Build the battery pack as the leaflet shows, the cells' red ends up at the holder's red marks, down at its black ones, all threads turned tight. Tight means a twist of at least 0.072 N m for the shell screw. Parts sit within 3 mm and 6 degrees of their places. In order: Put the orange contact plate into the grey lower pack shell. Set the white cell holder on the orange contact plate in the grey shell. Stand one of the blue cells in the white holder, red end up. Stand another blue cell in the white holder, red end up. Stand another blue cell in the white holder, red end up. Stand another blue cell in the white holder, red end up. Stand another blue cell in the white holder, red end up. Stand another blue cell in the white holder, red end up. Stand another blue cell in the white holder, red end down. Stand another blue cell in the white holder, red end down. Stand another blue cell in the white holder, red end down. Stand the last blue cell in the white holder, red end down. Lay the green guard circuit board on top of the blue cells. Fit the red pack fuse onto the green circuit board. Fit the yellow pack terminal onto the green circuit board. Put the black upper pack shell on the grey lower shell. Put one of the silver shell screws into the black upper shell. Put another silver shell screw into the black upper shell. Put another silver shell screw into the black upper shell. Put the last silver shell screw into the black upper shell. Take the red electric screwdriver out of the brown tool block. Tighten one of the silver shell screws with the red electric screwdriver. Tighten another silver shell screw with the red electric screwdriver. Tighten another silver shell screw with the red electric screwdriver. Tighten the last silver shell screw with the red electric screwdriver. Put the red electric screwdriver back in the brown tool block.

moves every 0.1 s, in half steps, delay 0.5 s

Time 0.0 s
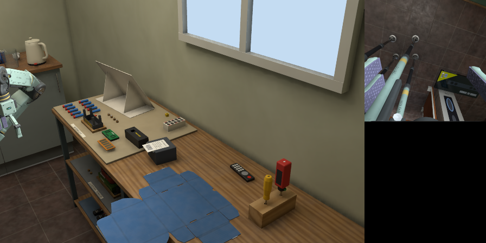C527 R324673563500600500579500438120e320654643

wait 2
R498502499499498502500
R495504497496494507500
R493508496495490512500
R490510494492488517500e495506514
R487510491489484523500e492506517
R485510489488478528500e491510521
R482508486486472533500e491514523
R482504484483468539500e490518527
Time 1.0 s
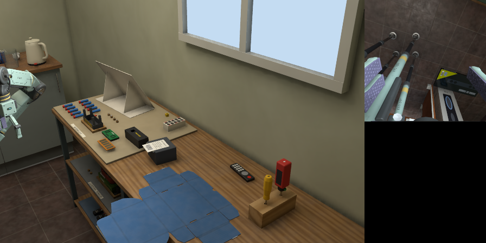C527 R323674563497600498580502441120e320655643

R483496482483462546500e489520532
R486488479482458550500e486520534
R489480474479452557500e483522537
R499470473479448563500e479526540
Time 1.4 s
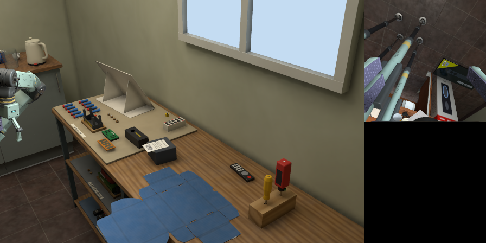C527 R321676561481598490587512451120e319656646

R515456476480444569500e475528541
R531442478478438578500e472532544
R552432485478436584500e469534547
R578424497476434593500e463536549
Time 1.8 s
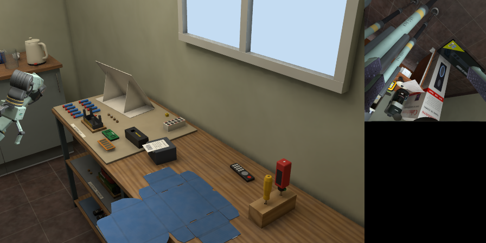C527 R317675556456584469589537474120e316660652

R602422513475434597500e458536548
R631424535473434606500e454540547
R660432563469436615500e448542548
R681454595464440618500e445542545
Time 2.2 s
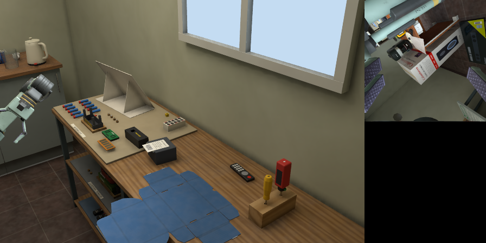C527 R321665551441549436565576499120e311665660

R703476633456440627500e438544547
R702506664449444626500e437548543
R703536690440448631500e437550538
R681560685435456626500e452548529
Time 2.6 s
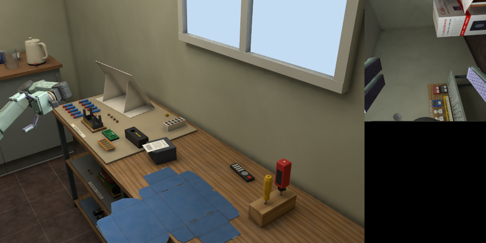C527 R344649556462498407498600498120e303672670

R662576668431462620500e466544521
R626580625434472607500
R599586591436480599500
R576598563438486596500
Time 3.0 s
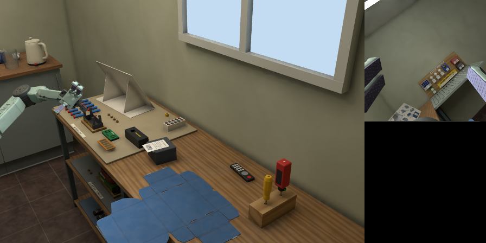C527 R384646585523459412431556455120e291681679

R554612544440490596500e512546505
R531618523443494593500e514550505
R515620511447496592500e515540502
R506610507456496587500e521508495
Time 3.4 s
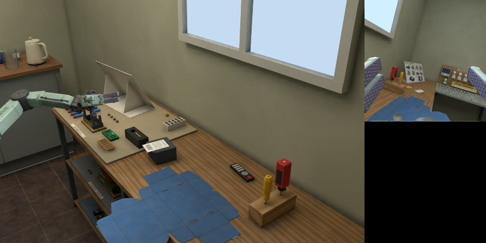C527 R415661617575466444434466433120e284688683

R503598503467492583500e530486488
R500580508480488577500e537476484
R498566517488484573500e541470481
R493552520492480568500e540466480
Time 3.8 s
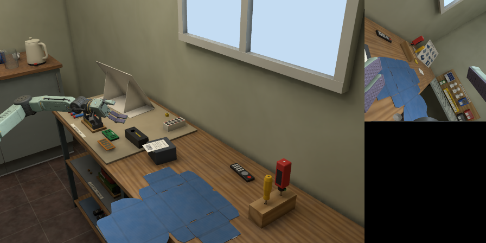C527 R425685625590502456482410459120e286697684

R485544522496476565500e543460475
R477534524497474563500e543460473
R473526525501470560500e542462471
R471522526504468557500e542464469
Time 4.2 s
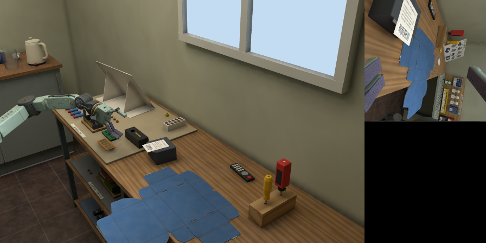C527 R426704626580542457538409482120e292697682

R469518526507468552500e541462467
R468512529509466551500e542462463
R469504526512464547500e542460461
R469496524515462544500e539464459
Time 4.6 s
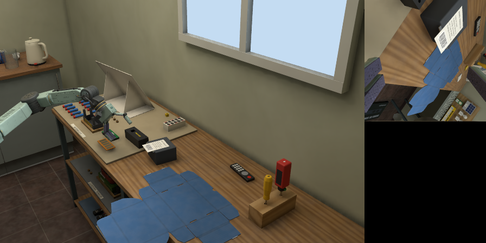C527 R422712631559573467577436496120e300690678

R470488522518464537500
R470482520517466533500
R471478518515470527500
R473474515514472523500
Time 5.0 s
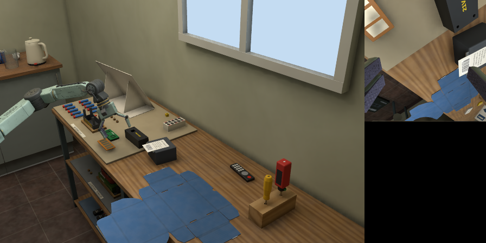C527 R415715637534592481594468515120e308683671

R476474510513474519500e522484472
R479474507513478517500e520486472
R481478505510482514500
R484480504509486510500
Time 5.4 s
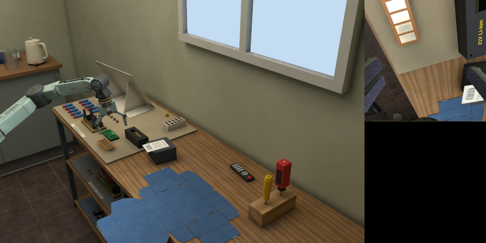C527 R409713641512599497592490537120e316675663

R488486503506490507500
R494492501503494505500
R498496500
hold
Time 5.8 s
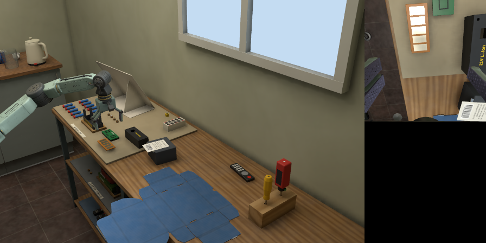C527 R404707643498600507585498552120e320671657

hold
R500504500502500501485
R498520500507500504500
R498540500512500507470
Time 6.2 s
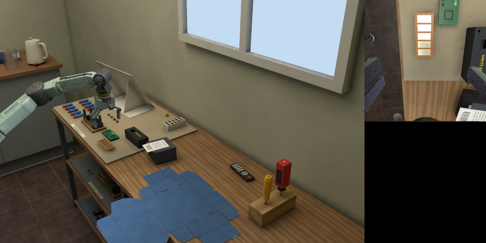C527 R402704644493599510582500558120e321668654

R499554502515500511500
R500560502517500512465
R500564502517498512500
R500570500517500512480
R498564500513500509500e515520494
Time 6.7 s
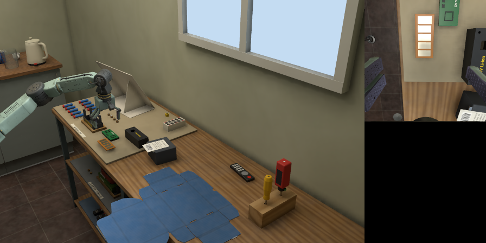C527 R402706644491599512582500558115e322669654

R498550500
R498526500502500501500
R500510500
hold
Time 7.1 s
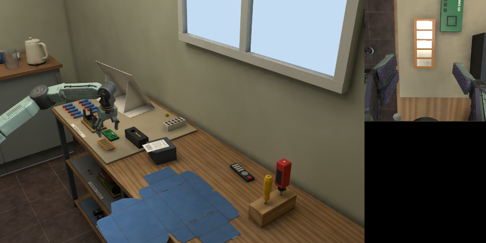C527 R402718644483596524581500558080e326673652

hold
R501512496
R502526491
R502536491
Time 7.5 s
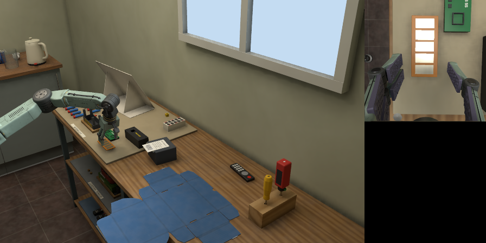C527 R402729644479593529581500558070e328677652

R501536498
R502532500
R500522500
R500512500
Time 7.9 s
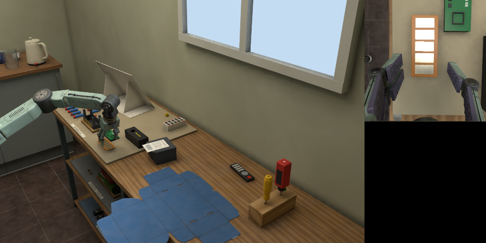C527 R402729644479593530581500558070e328677652

hold
R500500500
R500500500500500500477
R500500500
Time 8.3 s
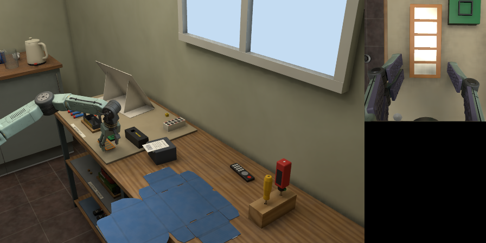C527 R402736643479593530581500558070e329681653

hold
hold
hold
hold
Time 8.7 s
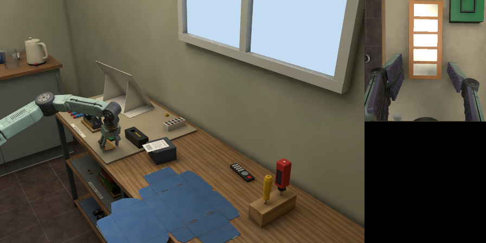C527 R402738643479593530581500558070e329682653

hold
R500500500500500500492
hold
hold
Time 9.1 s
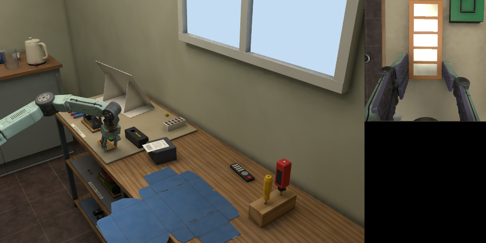C527 R402738643479593530581500558052e329682653

hold
hold
R496472501e493480498
R486444503498500499500e483466504
R450432515495500495500e447456536
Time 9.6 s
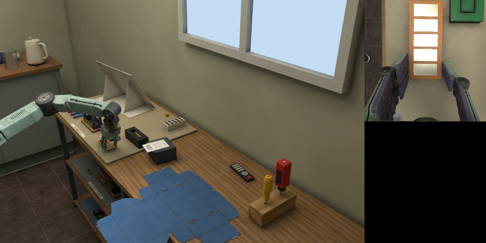C527 R402738643479593530581500558052e329682653

R414442528492500494500e411458566
R389452536490500494500e387462576
R379458537488498495500e376470573
R377464537486498495500e370480566
R376466540486500495500e366486557
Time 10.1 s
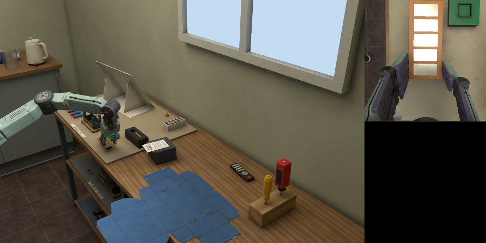C527 R401732643479593529582500558051e328678653

R374466540488500495500e361492547
R375466538488498495500e360500535
R377466537488498495500e362508525
R375466538486500495500e360516517
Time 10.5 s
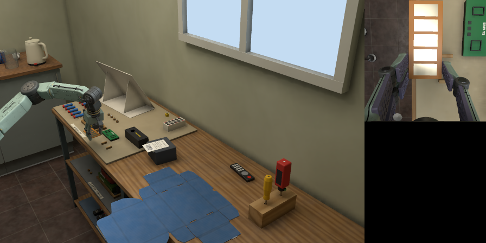C527 R380722649485596524582498558051e305670668

R375466538486500495500
R376466540488500495500e359512490
R378466539488500495500e359502472
R385468535488500495500e376506465
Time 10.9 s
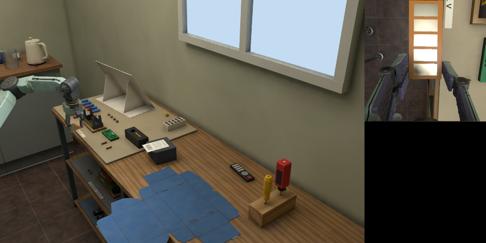C527 R355715657491598516581498558051e276669677

R406474528491500496500e397498460
R431482521493500498500e425492463
R466490511
R489496505
